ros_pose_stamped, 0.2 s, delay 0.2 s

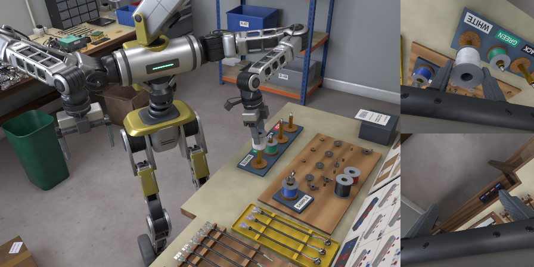R 352 -305 291, 0 0 -100, 0 100 0, 110. L 345 246 139, 15 13 -98, -67 74 -1, 51. Base. Camera 1229 -304 868, -77 29 -56, 39 92 -7
right_pose: {position: {x: 0.3522, y: -0.3049, z: 0.2911}, orientation: {x: 0.000, y: 1.000, z: 0.000, w: 0.000}}
right_gripper: {position: 0.1100}
left_pose: {position: {x: 0.3448, y: 0.2460, z: 0.1391}, orientation: {x: -0.359, y: 0.928, z: 0.033, w: 0.095}}
left_gripper: {position: 0.0505}
base: {forward: 0.0000, left: 0.0000, turn_left: 0.000}

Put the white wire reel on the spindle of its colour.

right_pose: {position: {x: 0.3522, y: -0.3050, z: 0.2911}, orientation: {x: 0.000, y: 1.000, z: 0.000, w: 0.000}}
left_pose: {position: {x: 0.3449, y: 0.2461, z: 0.1333}, orientation: {x: -0.359, y: 0.928, z: 0.033, w: 0.095}}
left_gripper: {position: 0.0404}
base: {forward: 0.0001, left: 0.0000, turn_left: 0.000}
